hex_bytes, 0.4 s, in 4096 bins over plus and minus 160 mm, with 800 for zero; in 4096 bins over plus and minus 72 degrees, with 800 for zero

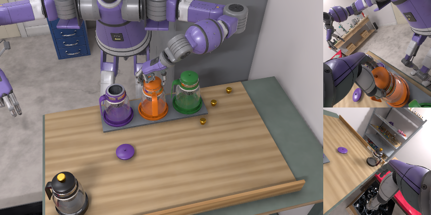R -524 875 814, 0 100 0, 54 0 -84, 85, tips 15 -3 124, 24 97 126, 6 97 126, -10 40 66. L -38 939 988, 1 100 0, 99 -1 -12, 67, tips 15 -7 124, 24 -89 125, 6 -89 125, -10 -43 55. Base. Camera 1125, 0 74 67, 100 0 0

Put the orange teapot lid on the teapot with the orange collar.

8008008008008008001CB8008008008008008008008008008008008008008018158008008003DC7FA8A67FF8017AB7FC7FF79A809800800800800800800
